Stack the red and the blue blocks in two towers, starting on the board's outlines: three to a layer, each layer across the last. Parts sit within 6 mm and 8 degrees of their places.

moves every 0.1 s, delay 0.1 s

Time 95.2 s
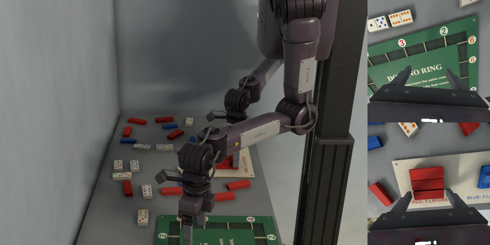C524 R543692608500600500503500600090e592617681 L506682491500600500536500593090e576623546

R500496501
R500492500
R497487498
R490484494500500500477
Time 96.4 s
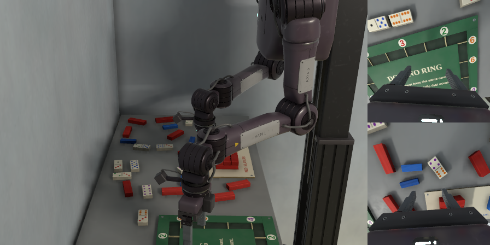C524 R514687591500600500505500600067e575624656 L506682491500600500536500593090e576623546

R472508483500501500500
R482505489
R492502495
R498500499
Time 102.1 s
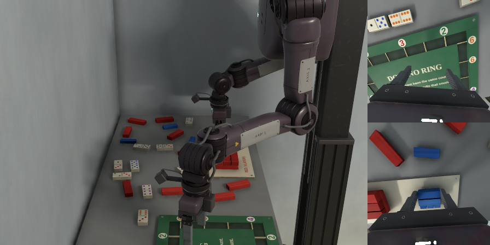C524 R532693651500600500503500600072e617610665 L506682491500600500536500593090e576624546

hold
R501497500
R500493500
R496490501500501500500
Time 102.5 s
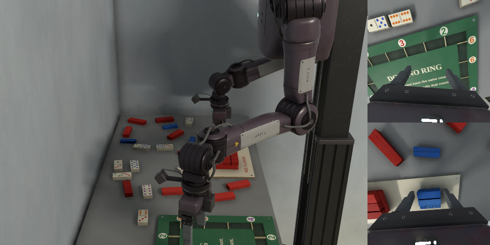C524 R532692651500600500503500600075e617610665 L506682491500600500536500593090e576624546

R490488501500503500500
R478491502500504500500
R467497502500506500500
R461502502500507500500
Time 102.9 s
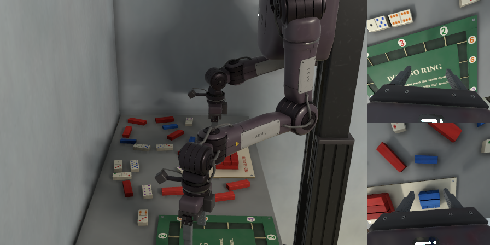C524 R525689651500600500508500600075e610614660 L506682491500600500536500593090e576624546

R462504503500507500500
R470504503500506500500
R481503502500504500500
R491501501
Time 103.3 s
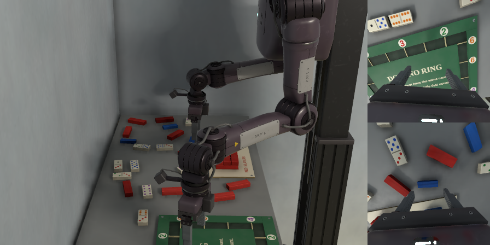C524 R509690652500600500518500598075e597620657 L506682491500600500536500593090e576624546

hold
R500500500
hold
hold
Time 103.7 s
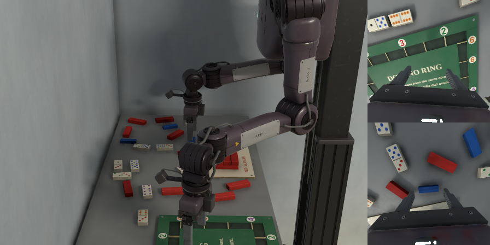C524 R508691652500600500518500598075e597620657 L506682491500600500536500593090e576624546

hold
R501503500
R502507500
R502510500
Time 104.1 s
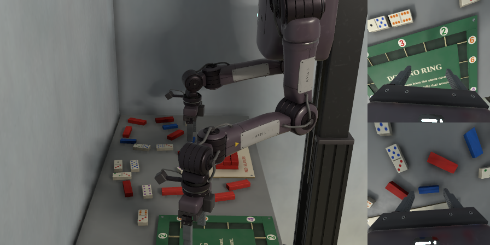C524 R508692652500600500518500598075e596620658 L506682491500600500536500593090e576624546

R502511501
R501510501
R500508500500500500483
R500505500
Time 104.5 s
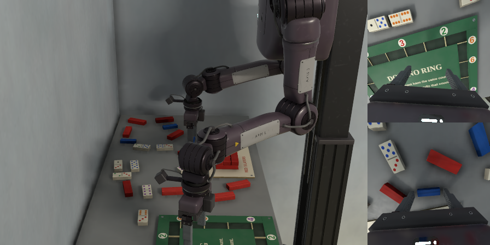C524 R508697652500600500518500598075e595621659 L506682491500600500536500593090e576624546

R501502500500500500460
R501500500500500500460
R501500501500500500460
R501500501500500501490
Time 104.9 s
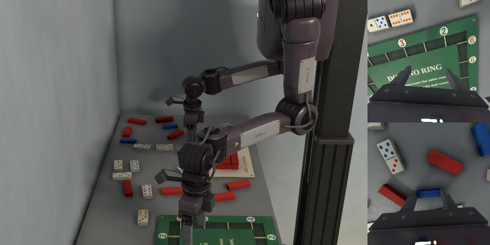C524 R508698652500600500518500598059e595621659 L506682491500600500536500593090e576624546

R501499500500500501490
R501495500500500500490
R502490500
R506482500500499500500
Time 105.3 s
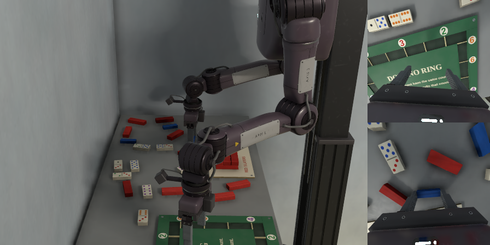C524 R508696652500600500518500598059e596621659 L506682491500600500536500593090e576624546

R514476500500498500500
R529480500500497500500
R542488499500495500500
R552496498500494500500
